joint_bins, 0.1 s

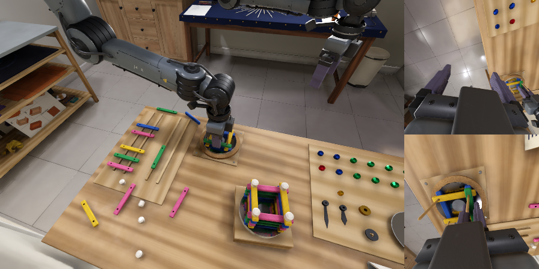R joints 11 -5 -25 69 -1 -81 -1, 448 -49 55, 0 0 -100, 46 -89 0, 13. L joints 29 1 1 71 3 -100 -5, 594 270 220, 0 0 -100, 0 -100 0, 94. Torso joints 633. Base. Camera 705 -351 556, -48 44 -76, 70 71 -3

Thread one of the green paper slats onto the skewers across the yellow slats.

128 128 128 128 128 128 128 76 128 128 128 128 128 128 128 255 128 128 128 128
